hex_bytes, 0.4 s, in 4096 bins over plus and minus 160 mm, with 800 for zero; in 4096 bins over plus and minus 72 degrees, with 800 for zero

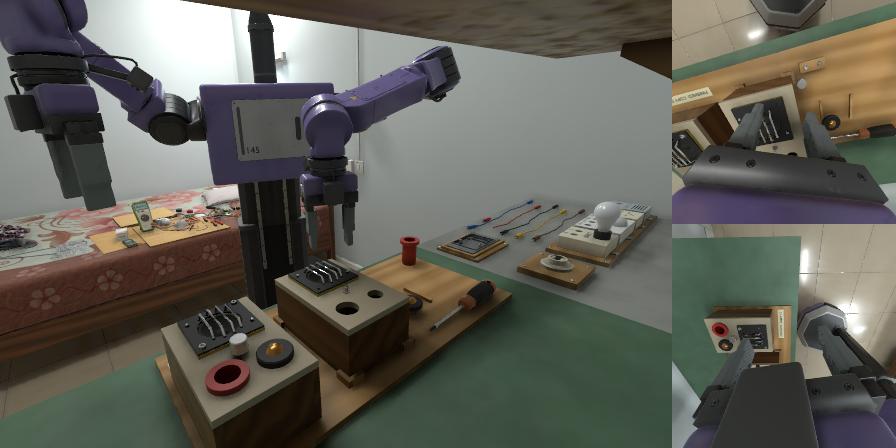R -315 87 414, 0 100 0, -75 0 66, 94. L -17 229 592, 0 100 -1, 97 0 25, 56. Camera 1184, -1 32 95, 100 4 0

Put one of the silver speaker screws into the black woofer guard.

80080080080080080000098A8D18997FE7FB9CA665
